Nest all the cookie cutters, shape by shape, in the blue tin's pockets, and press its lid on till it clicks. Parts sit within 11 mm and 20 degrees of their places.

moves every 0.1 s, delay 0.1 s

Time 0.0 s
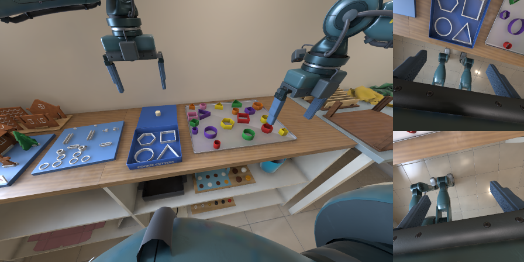C541 R565557323500600501598500520110e619508270 L461544345500600500598500519110e417502285 E488541

hold
B500498504
B501494514
B502487528
B504481541
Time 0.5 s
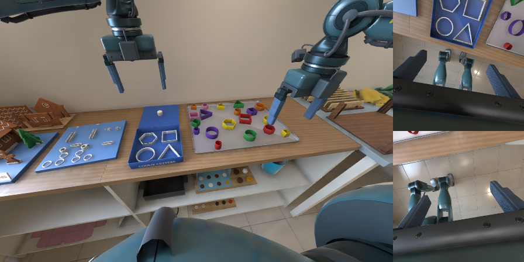C541 R565556323500600501598499520110e619508270 L462544345500600500598500519110e418502285 E488541

B505476553
B506472561
B506469568
B507468572
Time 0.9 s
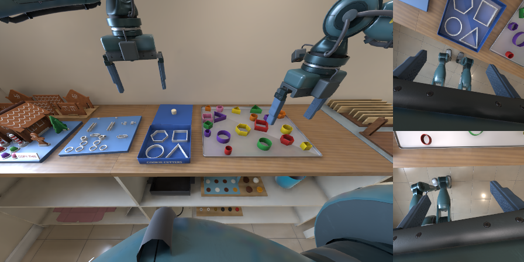C541 R565556323500600501598499520110e619508270 L461544345500600500598500519110e417502285 E488541

B507468572
B507469570
B506471565
B506474559
